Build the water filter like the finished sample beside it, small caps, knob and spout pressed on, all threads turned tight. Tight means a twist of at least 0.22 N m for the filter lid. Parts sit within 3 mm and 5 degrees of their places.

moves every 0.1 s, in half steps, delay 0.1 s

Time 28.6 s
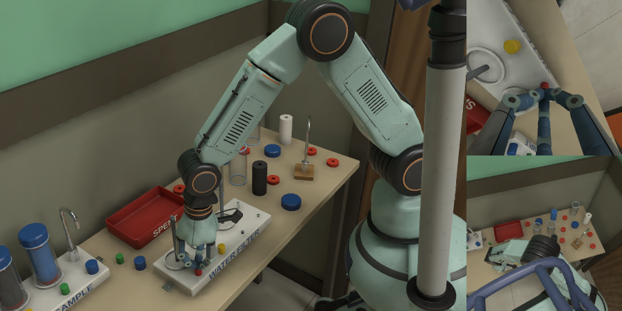C534 R475687423493600499483498402000t500493647i506503647m493503647e536561442

Rt500508496i489494494m511494494
Rt500509495i488493493m512494493
R500498500
R500478500t500502497i495497495m505498495
R500450500t500489500i508505499m492505499
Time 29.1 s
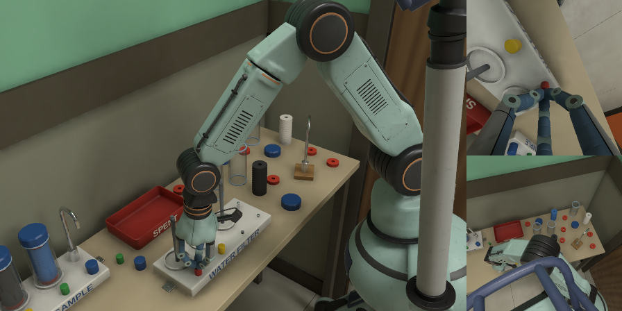C534 R474687423493600499483498402000t500493647i506503647m494503647e536561442

R498422501t500481500i517510500m483510500
R496404501t500481501i518511501m483510501
R485400505502502499500
R469402509504506499500
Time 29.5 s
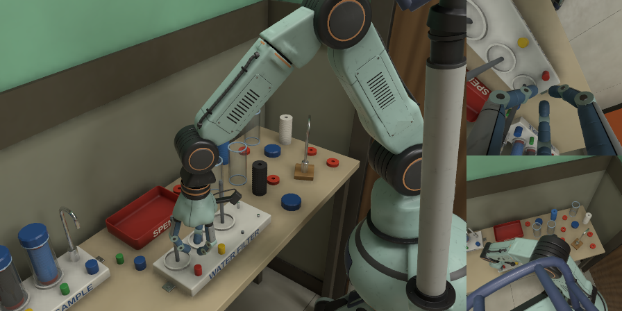C534 R474671424492600499483498402027t500477647i518510647m482510647e544556444

R449418517506510499500
R429438523506514499500
R411470529509518498500
R403500531509520498500
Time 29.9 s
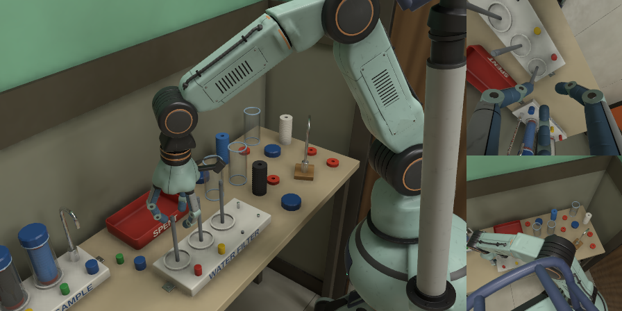C534 R464653427493600504476502403040t500472647i524514647m476514647e545555445

R403526531509520498500
R409546530509518498500
R418562528508516500500
R424572526508516500500
